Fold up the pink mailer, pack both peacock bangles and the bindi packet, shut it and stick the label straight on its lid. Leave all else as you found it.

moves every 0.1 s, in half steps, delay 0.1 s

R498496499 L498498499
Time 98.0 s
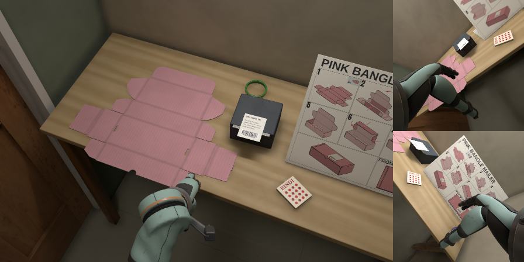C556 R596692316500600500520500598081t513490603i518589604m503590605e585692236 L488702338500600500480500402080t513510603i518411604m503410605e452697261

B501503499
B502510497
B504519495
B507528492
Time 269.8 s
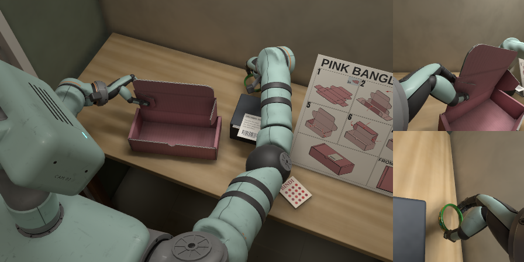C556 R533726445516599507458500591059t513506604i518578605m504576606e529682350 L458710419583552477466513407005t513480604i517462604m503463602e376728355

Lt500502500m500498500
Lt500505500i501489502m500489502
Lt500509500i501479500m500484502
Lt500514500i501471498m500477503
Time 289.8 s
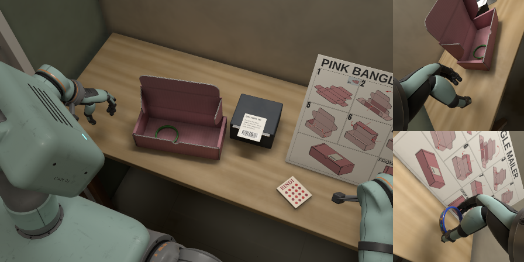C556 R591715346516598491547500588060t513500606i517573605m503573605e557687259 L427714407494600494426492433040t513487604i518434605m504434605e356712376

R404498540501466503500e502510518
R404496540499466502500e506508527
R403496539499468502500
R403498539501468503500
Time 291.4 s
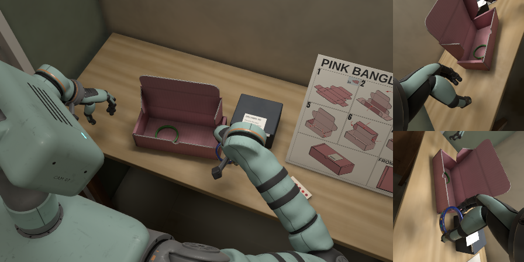C556 R504716382516598509447501585060t513500606i517573605m503573605e550701308 L427714407494600494426492433040t513487604i518434605m504434605e356712376

R414500543501472503500t499511501e456512574
R428506556501476503500e452510573
R457518572500484500500e452508560
R483534575
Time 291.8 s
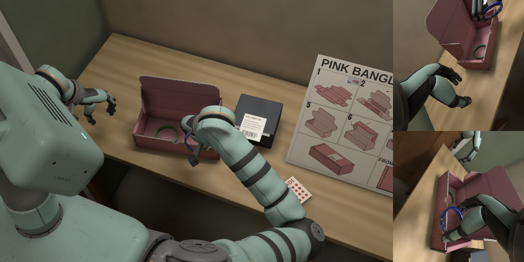C556 R488717391513599511432500574060t513500606i517573606m503573605e543702320 L427714407494600494426492433040t513487604i518434605m504434605e356712377

R496562549
R500582519
R501564503
R503536497
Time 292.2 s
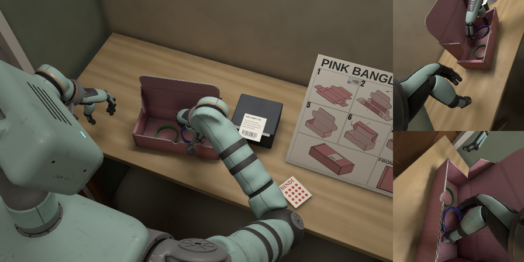C556 R486730403513599511430501572060t512500606i517573606m503573605e535707324 L427714407494600494426492433040t513487604i518434605m504434605e356712376

R501516496502500501500
Rt501512501
hold
hold
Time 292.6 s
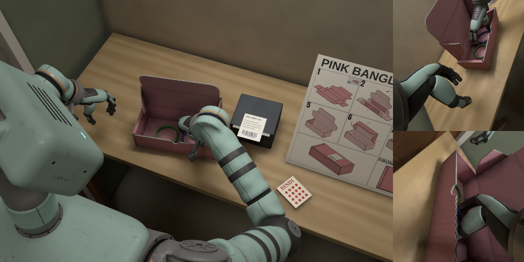C556 R486735403512599512430500572060t512500606i517573606m503573605e534709321 L427714407494600494426492433040t513487604i518434605m504434605e356712376

hold
hold
R503496499
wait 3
Rt501506501i500496500m500499500
Rt499500500i500499500m500499500
Rt500499500i500501500m500501500
Rt500499500i500502500m500502500
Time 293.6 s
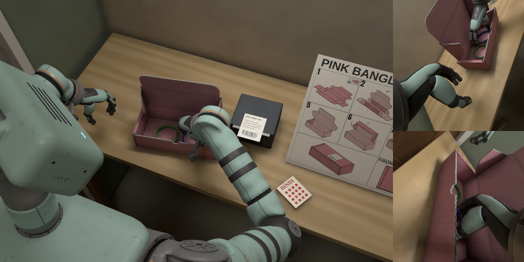C556 R486735403512599512430500572062t513499606i517573605m503573606e534709321 L427714407494600494426492433040t513487604i518434605m504434605e356712376

Rt500499500i500503500m500503500
Rt500499500m500503500
Rt500499500
Rt500498500i500506500m500506500
Ri500506500m500506500
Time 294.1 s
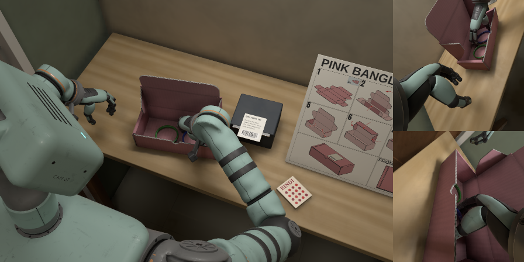C556 R486735403512599512430500572067t512497605i518576606m503576606e534709321 L427714407494600494426492433040t513487604i518434605m504434605e356712376

hold
R499490497t500501500
R499476497
R501456498t500501500
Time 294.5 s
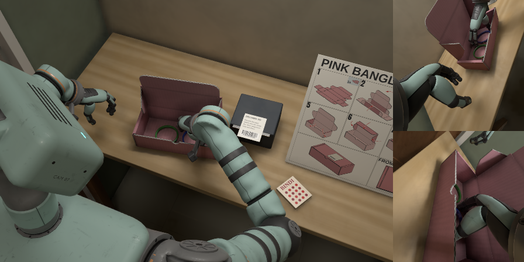C556 R486734403513598512430500572074t512496605i518582606m503582606e535708322 L427714407494600494426492433040t513487604i518434605m504434605e356712376

R501434498e509478522
R501426485
R499436464
R499452445
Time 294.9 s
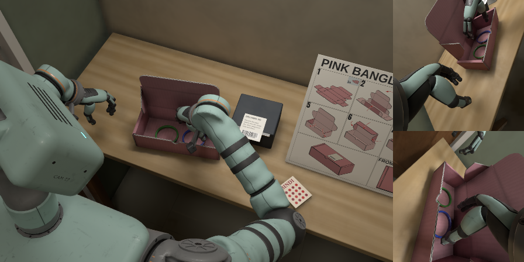C556 R486720401513598512430500572073t512497605i518582606m503582606e539703325 L427714407494600494426492433040t513487604i518434605m504434605e356712376

R501472429t500499500
R524486430
R561492449500496500500e543494436
R589498462498492499500e543488428
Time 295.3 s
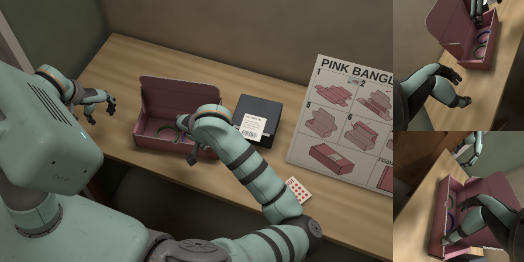C556 R488715388513598513430500572074t512496605i518582606m503582606e545702318 L427714407494600494426492433040t513487604i518434605m504434605e356712376

R597500467497492501500e542482425
R598498465e537480426
R597498463e531480426
R593498462499504497500e525478426
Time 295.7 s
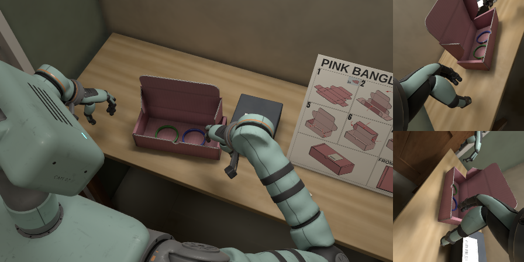C556 R509715380511599513427499568074t512496605i518582606m503582606e554698301 L427714407494600494426492433040t513487604i518434605m504434605e356712376

R592498457499510497500e518478426
R593498455500512500500e514480427
R591498455500512500500e510482432
R591502455499514497500e505484436
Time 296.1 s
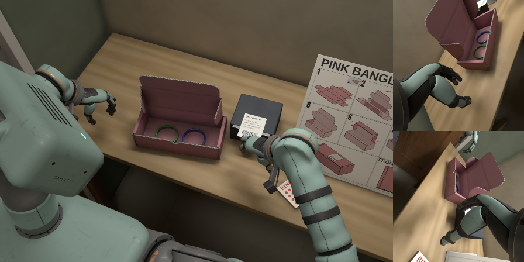C556 R533715370512599512431499573074t512496605i518582606m503582606e559693280 L427714407494600494426492433040t513487604i518434605m504434605e356712376

R591506457499514497500e498486442
R573526463498512499500e487504456
R544560475498508499500e475532473
R521562488
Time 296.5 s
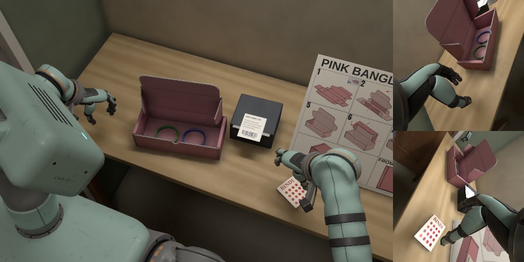C556 R550720362513599511438499579074t512496605i518582606m503582606e556694269 L427714407494600494426492433040t513487604i518434605m504434605e356712376

R508530496501502498500
R501504498
hold
hold
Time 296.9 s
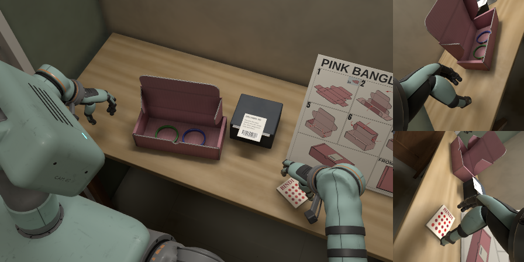C556 R552726361513598511439500579074t512496605i518582606m503582606e554697268 L427714407494600494426492433040t513487604i518434605m504434605e356712376

hold
hold
R496498501
hold
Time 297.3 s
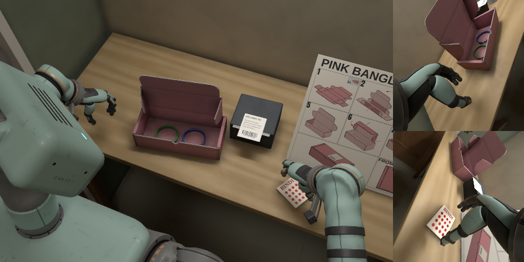C556 R552726361514598511439500579074t512496605i518582606m503582606e554697269 L427714407494600494426492433040t513487604i518434605m504434605e356712376

hold
hold
R498520499t501494499i500507499m500507500
R496542499
R497542497
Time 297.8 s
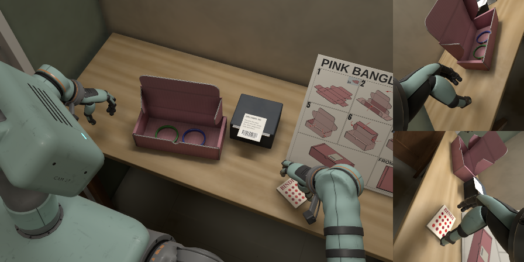C556 R552730361513598511439499579081t513493604i518587605m503586606e553700268 L427714407494600494426492433040t513487604i518434605m504434605e356712376

R499530497t500498499
R498514499
R498502499
hold
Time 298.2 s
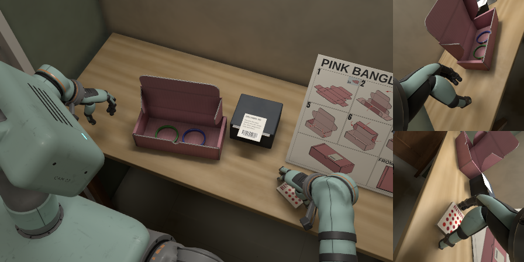C556 R551736361513598511439499579081t513490603i518588605m503589606e551702268 L427714407494600494426492433040t513487604i518434605m504434605e356712376

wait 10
Rt500505502i500498501m500499500
Rt500513502i500493501m500493500
Rt500516501i500488501m500489500
Ri500489500m500489500
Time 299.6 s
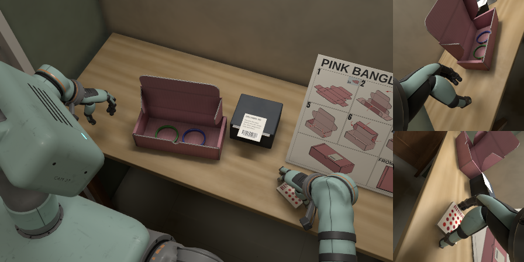C556 R551736361514598511439500579079t513494605i518585605m503587606e551702268 L427714407494600494426492433040t513487604i518434605m504434605e356712376

Rt499502500i500496500m500489500
Rt500503501i500500501m500501500
Rt500510501i500497501m500502500
Rt501516501i500494501m500501500
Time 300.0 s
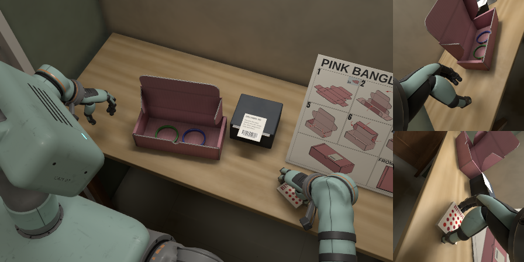C556 R551736361514598511439500579068t513500605i518580606m503580606e551702268 L427714407494600494426492433040t513487604i518434605m504434605e356712376

Ri500492501m500497500
Ri500491501m500495500
hold
Rt500511500
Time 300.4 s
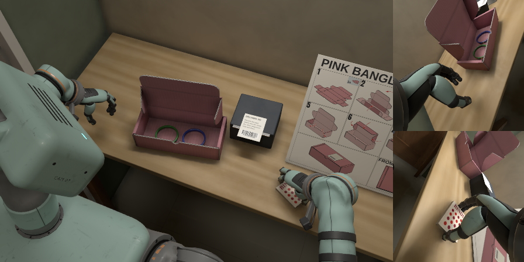C556 R551736361514598511439500579065t513503605i518580606m503581606e551702268 L427714407494600494426492433040t513487604i518434605m504434605e356712376

hold
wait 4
R499490497
R499480497
R498462499
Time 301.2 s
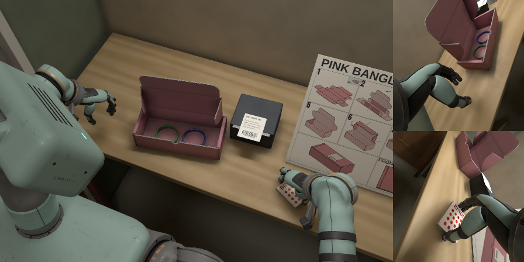C556 R552735361514598511439500579065t513502605i518580606m503580606e552701268 L427714407494600494426492433040t513487604i518434605m504434605e356712376

R498442499e521474507
R498454499e515480507
R498482499e505492504
Re501500504
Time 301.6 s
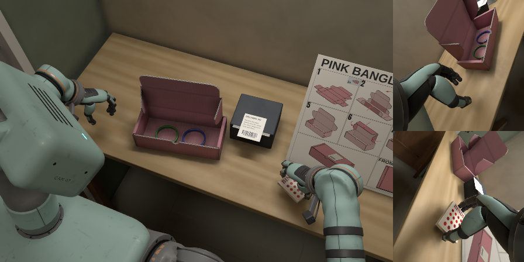C556 R551727361514598511439500579065t513502605i518580606m503580606e554697269 L427714407494600494426492433040t513487604i518434605m504434605e356712376

hold
R498494499
R491464501
R481430506500498500500
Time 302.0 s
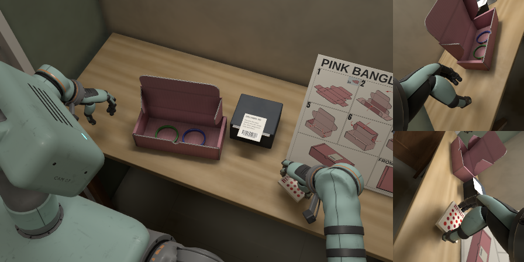C556 R552726361514598511439500579065t513502605i518580606m503580606e555697269 L427714407494600494426492433040t513487604i518434605m504434605e356712376

R456438519500494500500t501512500i499491501
R428468533500488500500e513496551
R413488540500486500500e502514564
R409496543500488500500e496518568 L498498499
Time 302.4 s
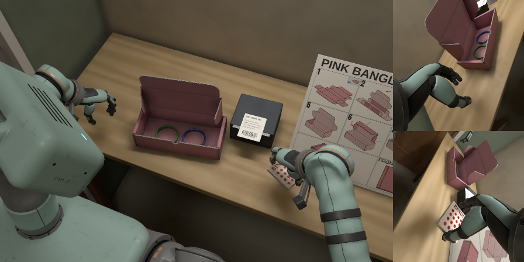C556 R542715366513598511436500576065t513502605i517579606m503580606e559691275 L427714407494600494426492433040t513487604i518434605m504434605e356712376

R409496543500488500500e492520573
R408496541502486501500e487522576
R407496538501486503500e481522576
R406498534501486503500e476520576
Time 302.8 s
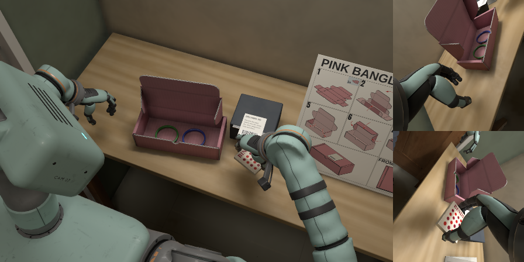C556 R522715375513598512428501570065t513502605i517579606m503580606e558695291 L427714407494600494426492433040t513487604i518434605m504434605e356712376

R405498531502486501500e471520573
R403498526502486501500e465520573
R403498524500486500500e461516573
R405500525499486502500e457516572
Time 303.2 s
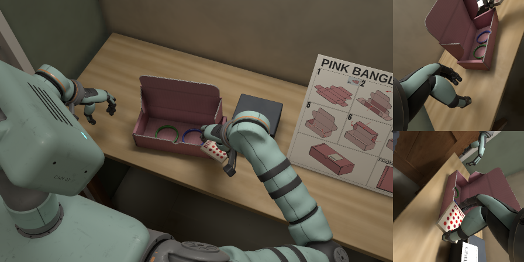C556 R501715383511598514421500562065t513502605i517579606m503580606e552699307 L427714407494600494426492433040t513487604i518434605m504434605e356712376

R408500535501488503500e451514572
R417502546502490501500e447510571
R447508564502492501500e447504563
R478518579e451502551
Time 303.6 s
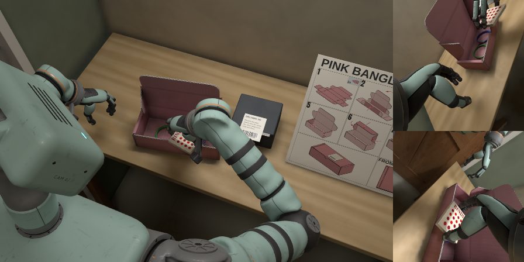C556 R479716393510599514416501554065t513502605i517579606m503580606e538701327 L427714407494600494426492433040t513487604i518434605m504434605e356712376

R495544564e458516524
R501572534e466534495
R503566511502500501500
R502542501
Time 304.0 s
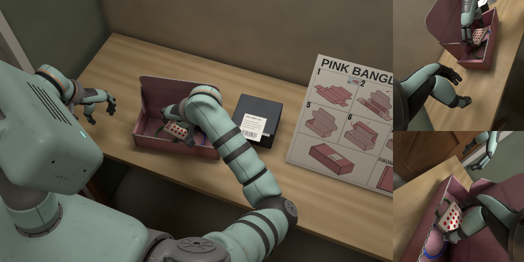C556 R478728405509599514415500553065t513502605i517579606m503580606e531706329 L427714407494600494426492433040t513487604i518434605m504434605e356712376

R501518496
hold
hold
R501498498
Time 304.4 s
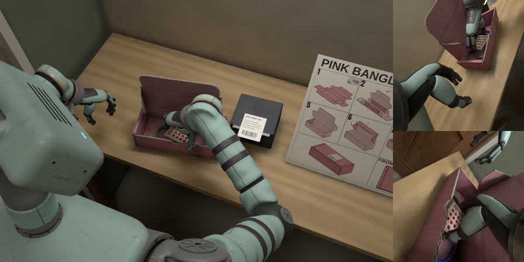C556 R478732405509598515415500553065t513502605i517579606m503580606e531707328 L427714407494600494426492433040t513487604i518434605m504434605e356712376

hold
R501498498
R503498499
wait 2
Rt499511501i500493501m501497500 L506496502497486495500
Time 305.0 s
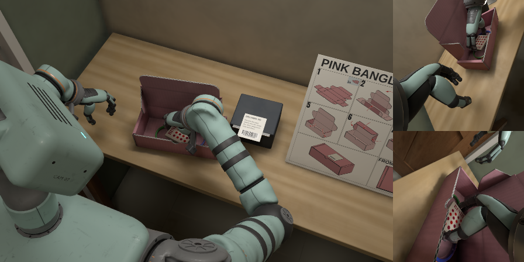C556 R478732405509598515415500553065t513502605i517579606m503580606e531707328 L427714407494600494426492433040t513487604i518434605m504434605e356712376

Rt500504500i500497500m500499500 L509496503496472488500e516514491
Rt500499500i500501500m500501500 L511496504495468484500
R501494498 L511498504495468484500
R501482498t500499500i500502500m500502500 L509498503496466486500
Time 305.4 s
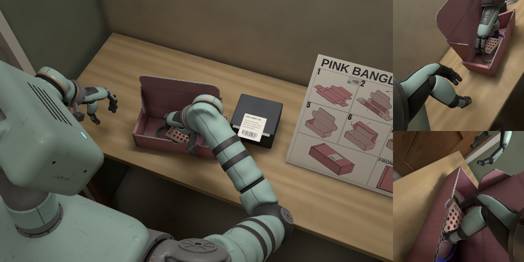C556 R478732405509598515415500553068t513501605i517581606m503581606e531707328 L429714408505599490440495420040t513487604i518434605m504434605e358714374

R499468496t500498500i500502500m500503500 L511496504496468486500
R499448496t500497500i500502500m500503500 L511496504497468484500e522518484
R501434492t500496500 L511498504495468484500e523520480
R499442470t500496500 L509498503494468485500e522516484
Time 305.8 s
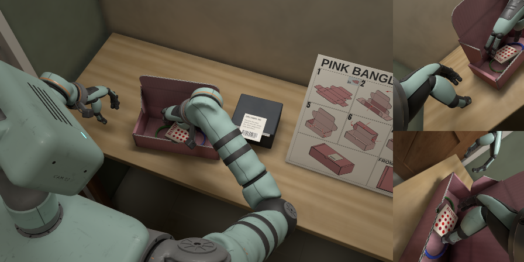C556 R478722404509598515415500553075t513497605i517584606m503584606e534703331 L433714410521597490465498407040t513487604i518434605m504434605e362718370

R498454449 L509498503496468486500
R501470435i500501500 L511496504497468484500
R500484432 L511496504497468484500
R500494456e511506479 L512498502496468486500
